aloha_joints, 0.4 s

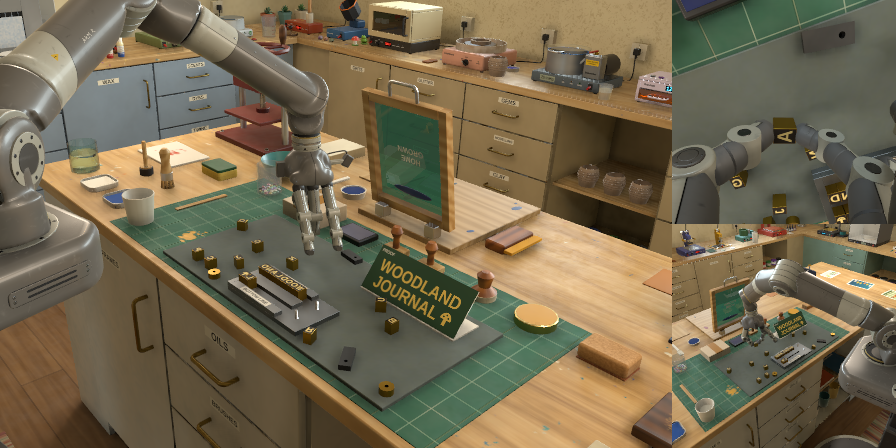R joints -27 62 -44 83 28 65 77, 691 -25 79, -2 -4 -100, -56 -83 4, 15, tips 0 -20 176, 30 101 174, 0 19 178, -30 102 173. Torso joints 878. Base. Camera -332 -832 693, 74 53 -42, 59 -81 2
[-0.463, 1.090, -0.775, 1.440, 0.492, 1.129, 1.347, 0.10, 0.000, -0.020, 0.176, 0.030, 0.101, 0.174, 0.000, 0.019, 0.178, -0.030, 0.102, 0.173, 0.878, 0.000, 0.000, 0.000]

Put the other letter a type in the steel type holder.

[-0.658, 1.006, -0.955, 1.893, 0.753, 1.063, 1.821, 0.00, 0.000, -0.006, 0.171, 0.030, 0.094, 0.176, 0.000, -0.004, 0.169, -0.030, 0.098, 0.175, 0.877, 0.000, 0.000, 0.000]
